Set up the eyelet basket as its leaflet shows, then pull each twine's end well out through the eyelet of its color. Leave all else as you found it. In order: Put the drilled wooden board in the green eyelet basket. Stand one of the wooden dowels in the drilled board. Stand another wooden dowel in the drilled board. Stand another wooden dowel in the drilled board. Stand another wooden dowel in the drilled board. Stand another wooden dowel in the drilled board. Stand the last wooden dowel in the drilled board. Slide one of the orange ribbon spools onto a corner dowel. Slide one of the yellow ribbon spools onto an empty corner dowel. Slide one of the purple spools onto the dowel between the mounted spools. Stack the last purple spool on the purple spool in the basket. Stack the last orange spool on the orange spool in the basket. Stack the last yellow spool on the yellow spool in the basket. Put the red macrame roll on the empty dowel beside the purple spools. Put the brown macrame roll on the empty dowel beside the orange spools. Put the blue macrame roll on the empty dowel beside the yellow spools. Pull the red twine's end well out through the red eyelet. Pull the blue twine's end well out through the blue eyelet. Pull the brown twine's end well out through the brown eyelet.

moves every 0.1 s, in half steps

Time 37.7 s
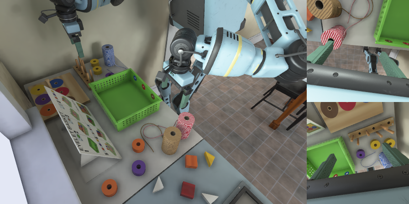C549 R425611418500600501449499586110e459570485 L527620362500600501448499586110e602565346

hold
R500496500 L500498500
Re496508500 Le500504496
Re490520499 L499496498e498510492
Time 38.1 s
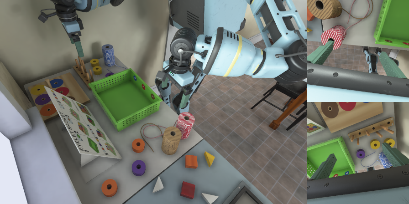C549 R425611418500600501449499586110e458571485 L527620362500600501448499586110e602566345

R500500500e486530499 L500498500e497518490
Re483532498 Le497520490
Re484536495 Le496524488
Re484536495 Le496526488
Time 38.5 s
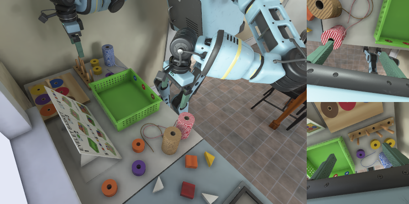C549 R425611418500600501449499586110e455578485 L527620362500600501448499586110e602570343

Re478530498 Le494528489
Re469518506 Le494528489
R500500500e465508512 L500500500e493528490
R500500500e469504510 Le493524492
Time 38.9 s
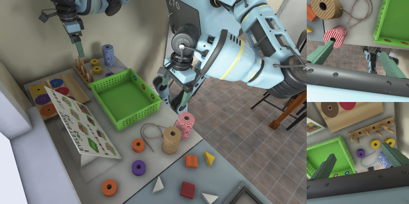C549 R425610418500600501449499586110e451583485 L526615362498600500448499586110e600575341

R497504499
hold
hold
hold
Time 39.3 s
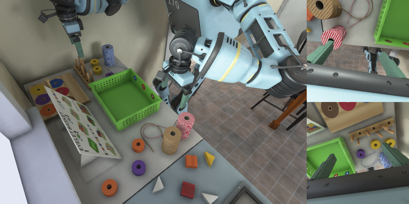C549 R425611418500600501449499586110e451582485 L526620362500600501448499586110e601575341

hold
R500502500499504503500
R500502500498510505500e494504510
R497502499497518511500e488502516
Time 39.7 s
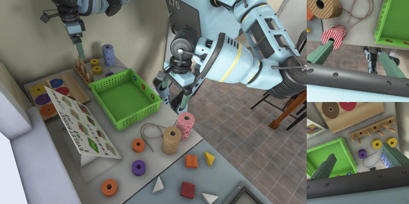C549 R427612417497600500453498588110e451583485 L527620362500600501448499586110e601575341

R487498505494524515500e485498522
R494502506499498498500e500500500
hold
R485506515502490492500e503500494 L491500509
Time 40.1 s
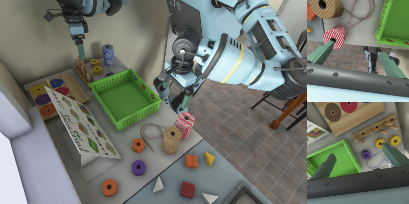C549 R428611415493600498458498591110e450583486 L528620361499600501448498586110e601575341

hold
R482508517503492494500e501500497
R490504507499500498500e500500500
hold
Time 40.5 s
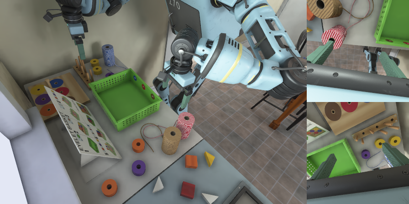C549 R429611415494600498457499590110e451583486 L527620362499600501448498586110e600575341

hold
R491504505499500498500
Re508508493
Re513514491
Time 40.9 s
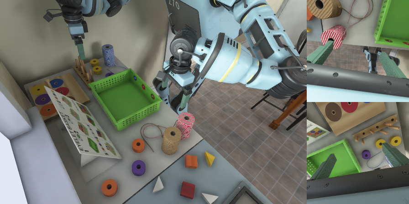C549 R428611415494600498457500590110e451584485 L526620363500600501448499586110e600575341

Re515514490
hold
hold
hold
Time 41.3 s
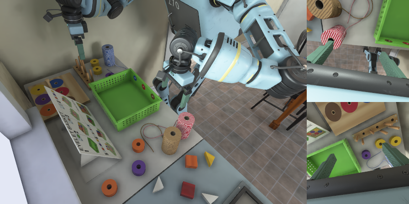C549 R428611415494600498457500590110e453586484 L527620362500600501448499586110e600575341

hold
hold
B500501500
B501504502
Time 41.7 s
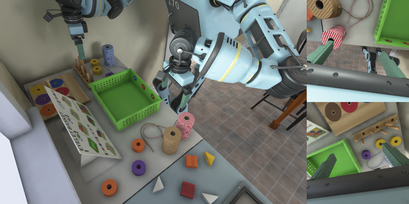C549 R428611415494600498457500590110e453586484 L527620362500600501448499586110e601575341

B501509503
B502513505
B503517506
B503520508
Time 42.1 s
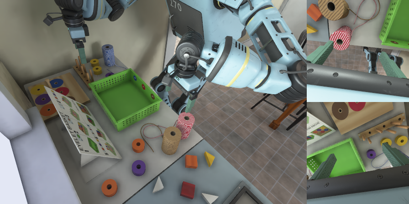C549 R431611407494600497456500590110e455586477 L531620356500600501447499585110e605575336

B503524509
B504527510
B504529511
B504532512
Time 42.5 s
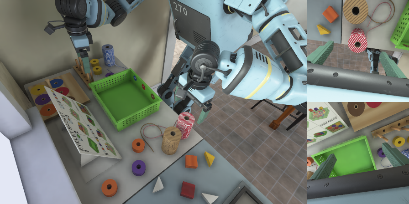C549 R439611391494600497453500588110e460586463 L540620343500600501444499583110e614575327

B505534513
B505535513
B505536514
B505537514
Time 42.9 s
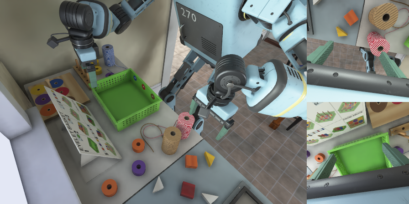C549 R449611371495600497449500586110e467586445 L552620328500600501441499580110e626575315

B505538514
B505538514
B505537514
B505535513
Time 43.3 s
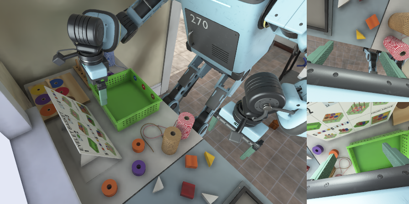C549 R461611351495600497445500584110e476586425 L566620312500600501437499578110e640575303

B505534513
B505532512
B504529511
B504527510
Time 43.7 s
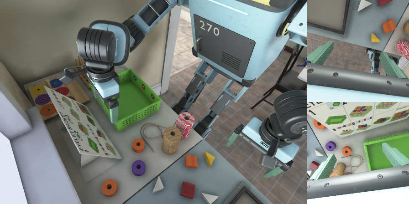C549 R471611335495600497442500582110e483586409 L577620300499600501434499576110e652575292

B503524509
B503521508
B502517507
B502513505
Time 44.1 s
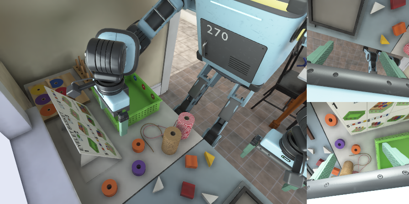C549 R478611325495600497440499580110e489586398 L585620292499600501433499574110e661575286

B502509503
B501505502
hold
hold
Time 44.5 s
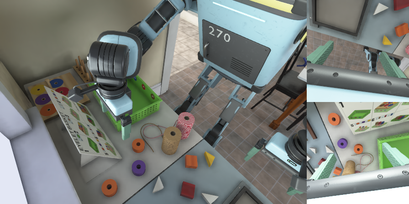C549 R479611322495600497440500580110e490586395 L586620290499600501432499574110e663575284

hold
hold
hold
R499504519499504503500e488510520
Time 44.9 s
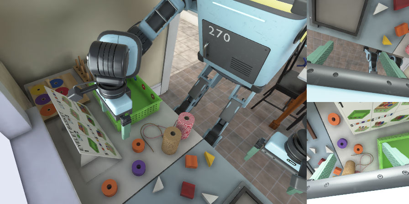C549 R479611323495600496440500580110e490586395 L586620290500600501432499574110e663575284

R498510542498510505500e473520547
R497520570495514507500e460530574
R495524591494518510500e457534596
R496528602495522512500e460532603
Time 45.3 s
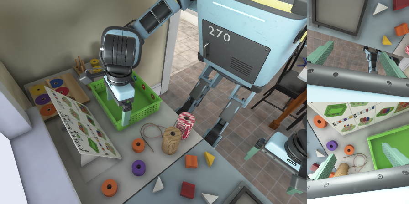C549 R478616340487599494451499587110e483592410 L586620290499600501432499574110e663575284

R496528602495522512500e459516609
R496528602495522512500e455496613
R494526603495522512500e455480613
R494528603495522512500e461470612
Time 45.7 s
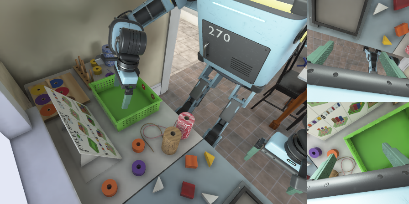C549 R477622363476597493466499594110e473592435 L586620290499600501432499574110e663575284

R496526598494520510500e470462605
R498520576495516507500e485472581
R499514553498512505500e496490552
R499508528
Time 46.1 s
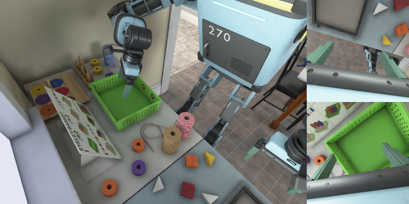C549 R477626378470595493477500597110e469587453 L586620290500600501432499574110e663575284

hold
hold
hold
R478502501500500500460
R454504504500500500460
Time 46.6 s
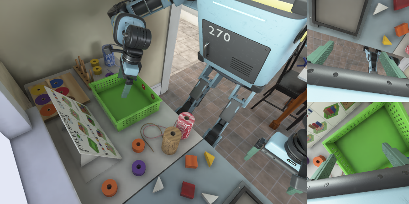C549 R475626378470595493477500597106e469586455 L586620290499600501432499574110e663575284

R427506508500500500460
R406508508500498500460
R394508510500498500473
R392508511500498500500
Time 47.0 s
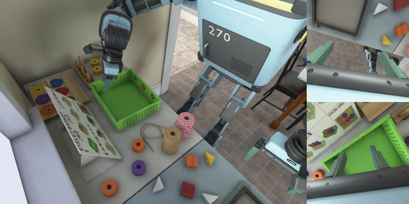C549 R456628380470595493476500597050e468582460 L586620290499600501432499574110e663575284

R394508510498498501500
R394510510498498501500
R392510511e491484496
R394508510500498500500
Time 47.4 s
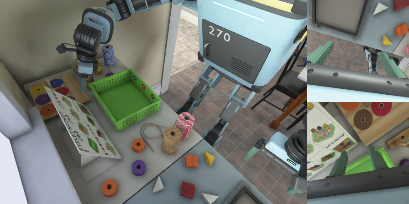C549 R432630382470595492475500597050e467579461 L586620290500600501432499574110e663575284

R394508510
R396510509
R396510509499498503500
R400508509
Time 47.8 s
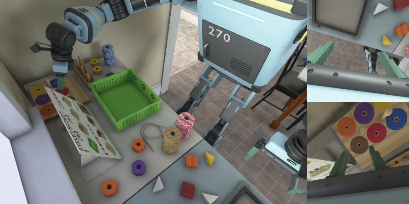C549 R408632385470595492473500596050e465577455 L586620290500600501432499574110e663576284

R421506506500498500500
R447506504
R473504501
hold
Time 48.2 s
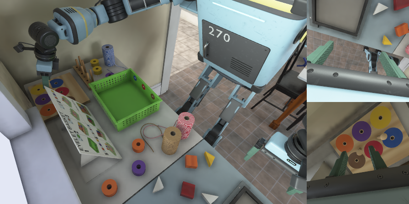C549 R395633386471595491473500596050e464576447 L586620290500600501432499574110e663576284

hold
R502500499
R500502500
R500516500
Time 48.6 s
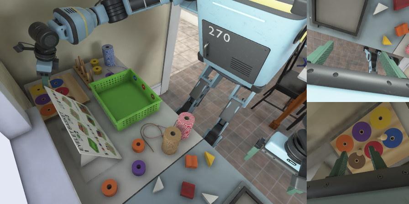C549 R395633386470595491473500596050e464576447 L586620290500600501432499574110e663576284

R499530498
R499542498
R500546500
R500546500
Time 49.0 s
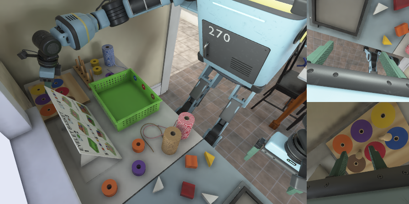C549 R395642386471595492473500596050e466579444 L586620290500600501432499574110e663576284

R500544500
R500540500500502500500
R501532497
R500518500
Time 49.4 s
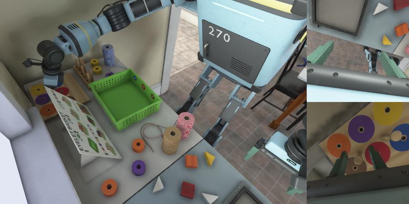C549 R395650386471595492473500596050e467582441 L586620290500600501432499574110e663576284

hold
R500500500
R500500500500500500460
R500500500500500500460
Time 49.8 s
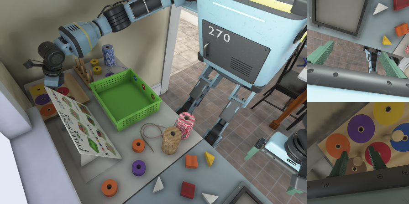C549 R395651386470595492473500596042e467583441 L586620290500600501432499574110e663576284

R500500500500500500460
R500500500500500500473
hold
hold
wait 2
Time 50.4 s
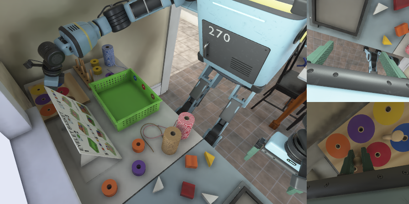C549 R395651386470595492473500596018e467583441 L586620290500600501432499574110e663576284

R500480500e494486510
R501458502
R499436503
R503424505
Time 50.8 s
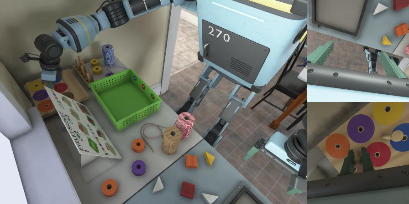C549 R396642386471595491473501596018e466580444 L586620290500600501432499574110e663576284

R500420504
R500424504
R502426504
R503426505
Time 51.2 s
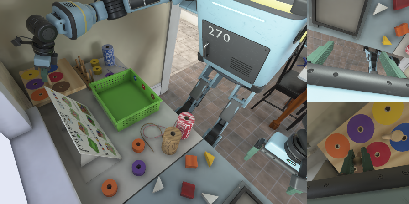C549 R396626387471595491474501596018e464574449 L586620290500600501432499574110e663576284

R502426504
R502428504
R500428504e493468508
R503428505e493468508
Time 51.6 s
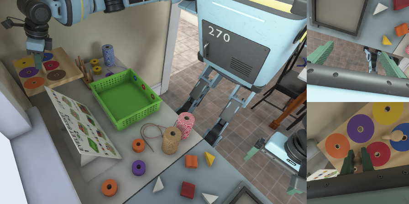C549 R396611388471595491473501596018e462568451 L586620290500600501432499574110e663576284

R510428510e496474514
R523436517501500502500e496478527
R548454531e503488555
R574474544e511498578
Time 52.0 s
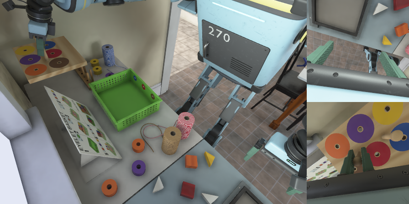C549 R404599393470595491474501596018e462564458 L586620290500600501432499574110e663576284

R589488547e516498584
R598496542503500501500e520496578
R604498528503502501500e518494563
R605498509
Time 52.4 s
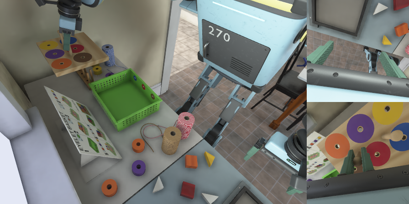C549 R425598401469595492475500597018e466563475 L586620290500600501432499574110e663575284

R605500488
R604498473502500499500
R602498461
R598500454502500499500
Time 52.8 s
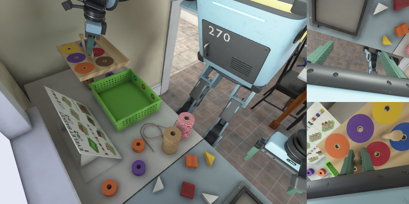C549 R448598394470595492476500597018e466565474 L586620290500600501432499574110e663575284

R598500449500502500500e486516441
R597498448e483500434
R597498448e481482428
R591504450502500499500e482474425
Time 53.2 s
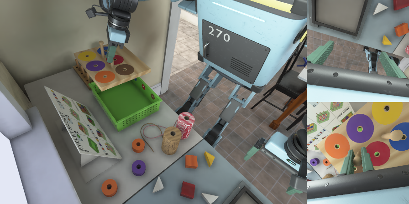C549 R468599383469595492477501597018e462566461 L586620290500600501432499574110e663576284

R569520460e487476443
R547542474e494496464
R523554488e502516483
R507560496e505526497
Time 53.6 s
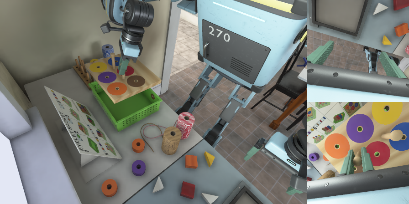C549 R477609378470595492477501597018e461565452 L586620290500600501432499574110e663575284

R500562500e506526503
R501560502e506526503
R501552502e505522502
R501540502e504518500
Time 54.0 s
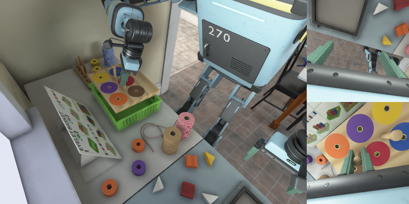C549 R477622379470595492477501597018e463571454 L586620290500600501432499574110e663576284

R500520500e504508498
Re501502497
R500496500
R503498501
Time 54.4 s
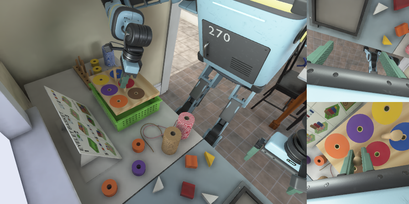C549 R477624379470595492477501597018e463572454 L586620290500600501432499574110e663575284

hold
R501506502502500504500
R502518504499502507500
R505522504499502507500
R505520504500502504500
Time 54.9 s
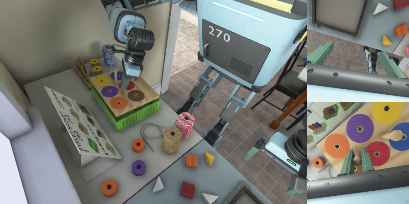C549 R477628379466594491478501598018e464574454 L586620290500600501432499574110e663575284

R505520504
R504518503
R503514501503500501500
R503514501505500497500
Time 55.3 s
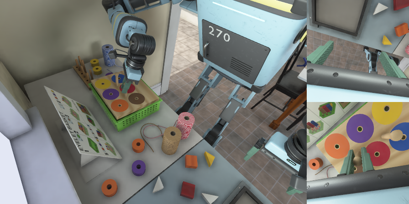C549 R478633379465593492479501598018e465577454 L586620290500600501432499574110e663575284

R500512500508500493500
R499508498509498491500
R499502498
hold
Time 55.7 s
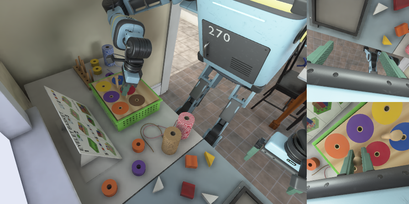C549 R478635379471595495478498598018e465577453 L586620290500600501432499574110e663575284

hold
hold
hold
R498496501e496492497
hold
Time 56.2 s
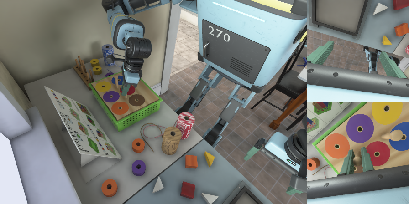C549 R477635379470595495478498598018e465577453 L586620290500600501432499574110e663575284

R499496503
hold
hold
R500514500503500501500
R500532500
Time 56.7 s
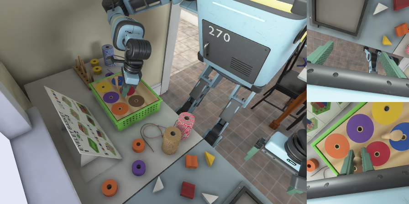C549 R477638379470595495478498598018e465577453 L586620290500600501432499574110e663575284

R502544499
R501546497
R500540500
R500528500
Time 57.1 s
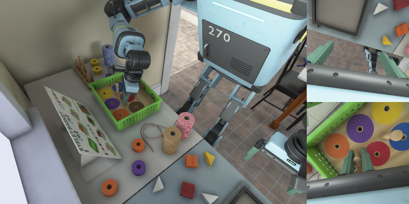C549 R477648379470595495478498598018e467582453 L586620290500600501432499574110e663575284

R503518501
R500514500500502500523
R500508500e498496496
R501504502502500499500e498494496
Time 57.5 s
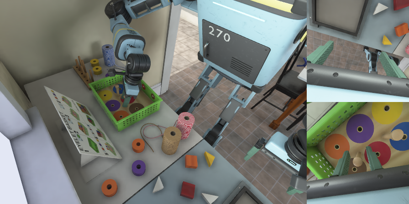C549 R477651379470595495479498598041e467583452 L586620290500600501432499574110e663575284

hold
hold
hold
hold
R500480500
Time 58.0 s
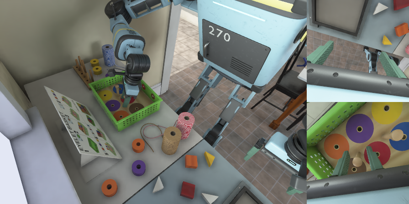C549 R477651379471596496479498598041e467582452 L586620290500600501432499574110e663575284

R498460501
R492442507500498500500
R484434518501496497482
R459452538502490492500
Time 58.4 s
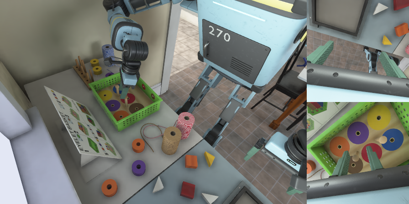C549 R474638382472596495476498597041e465577455 L586620290499600501432499574110e663575284

R437476557505484488500
R427490567505482488500e502452579
R425496568505480488500
R425498568506480485500
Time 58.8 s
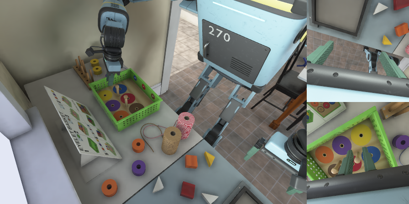C549 R458636396482598496462497593023e466568472 L586620290499600501432499574110e663575284

R427496567506482485500
R427496567505482488500
R425496568505480488500
R428498569505480488500
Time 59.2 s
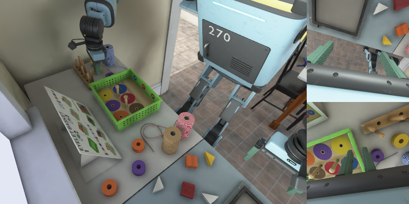C549 R442635411493600498449499586023e469562483 L586620290499600501432499574110e663575284

R432498564505482488500
R447498549504486491500
R464498533503490494500
R482498517
